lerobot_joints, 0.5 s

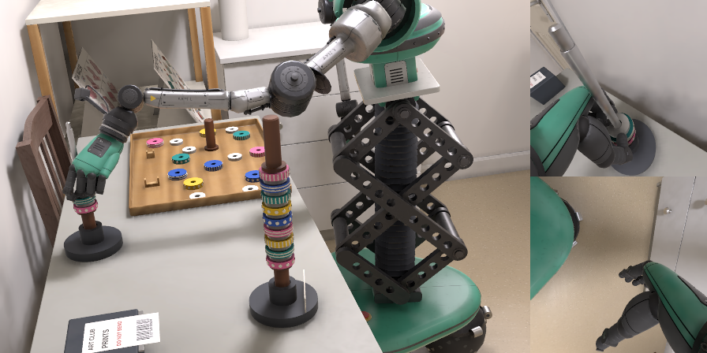R joints 37 68 -121 98 -158 35 -73, 7 -357 518, -69 16 -70, 60 -42 -68, 96, tips 15 -12 123, 21 106 124, 4 106 125, -13 107 122, -28 104 102. L joints 61 39 -26 50 18 -64 74, 687 534 883, 34 -12 -93, -34 -94 0, 19, tips 17 -23 106, 17 -69 108, 6 -44 68, -10 -41 60, -21 -40 55. Torso joints 240. Base. Camera 243 1763 1460, 5 -91 -41, -100 -2 -7
{"right_j1.pos": 36.6, "right_j2.pos": 67.8, "right_j3.pos": -121.2, "right_j4.pos": 98.5, "right_j5.pos": -157.9, "right_j6.pos": 34.7, "right_j7.pos": -72.7, "right_grip.pos": 100, "right_thumb_x.pos": 15.0, "right_thumb_y.pos": -12.1, "right_thumb_z.pos": 123.1, "right_index_x.pos": 21.1, "right_index_y.pos": 105.7, "right_index_z.pos": 124.2, "right_middle_x.pos": 4.0, "right_middle_y.pos": 106.3, "right_middle_z.pos": 125.3, "right_ring_x.pos": -12.5, "right_ring_y.pos": 106.7, "right_ring_z.pos": 121.6, "right_little_x.pos": -28.1, "right_little_y.pos": 104.4, "right_little_z.pos": 102.2, "left_j1.pos": 60.7, "left_j2.pos": 39.2, "left_j3.pos": -26.3, "left_j4.pos": 50.0, "left_j5.pos": 18.0, "left_j6.pos": -63.9, "left_j7.pos": 73.6, "left_grip.pos": 19, "left_thumb_x.pos": 17.1, "left_thumb_y.pos": -23.0, "left_thumb_z.pos": 106.4, "left_index_x.pos": 16.9, "left_index_y.pos": -69.1, "left_index_z.pos": 108.0, "left_middle_x.pos": 6.2, "left_middle_y.pos": -43.9, "left_middle_z.pos": 67.9, "left_ring_x.pos": -9.9, "left_ring_y.pos": -41.1, "left_ring_z.pos": 60.4, "left_little_x.pos": -21.2, "left_little_y.pos": -40.4, "left_little_z.pos": 54.9, "t1.pos": 240.2, "forward.pos": 0.0, "left.pos": 0.0, "turn_left.pos": 0.0}

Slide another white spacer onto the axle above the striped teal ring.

{"right_j1.pos": 36.5, "right_j2.pos": 67.8, "right_j3.pos": -121.2, "right_j4.pos": 98.5, "right_j5.pos": -158.0, "right_j6.pos": 34.6, "right_j7.pos": -72.6, "right_grip.pos": 100, "right_thumb_x.pos": 14.9, "right_thumb_y.pos": -12.0, "right_thumb_z.pos": 123.1, "right_index_x.pos": 21.1, "right_index_y.pos": 105.6, "right_index_z.pos": 124.3, "right_middle_x.pos": 3.9, "right_middle_y.pos": 106.3, "right_middle_z.pos": 125.3, "right_ring_x.pos": -12.6, "right_ring_y.pos": 106.7, "right_ring_z.pos": 121.6, "right_little_x.pos": -28.2, "right_little_y.pos": 104.3, "right_little_z.pos": 102.2, "left_j1.pos": 60.4, "left_j2.pos": 39.4, "left_j3.pos": -26.3, "left_j4.pos": 50.7, "left_j5.pos": 18.0, "left_j6.pos": -64.2, "left_j7.pos": 73.8, "left_grip.pos": 70, "left_thumb_x.pos": 16.0, "left_thumb_y.pos": 10.9, "left_thumb_z.pos": 123.6, "left_index_x.pos": 14.9, "left_index_y.pos": -102.5, "left_index_z.pos": 125.2, "left_middle_x.pos": 6.2, "left_middle_y.pos": -43.8, "left_middle_z.pos": 73.8, "left_ring_x.pos": -9.9, "left_ring_y.pos": -39.1, "left_ring_z.pos": 65.2, "left_little_x.pos": -21.2, "left_little_y.pos": -40.4, "left_little_z.pos": 56.9, "t1.pos": 240.0, "forward.pos": 0.0, "left.pos": 0.2, "turn_left.pos": 0.0}
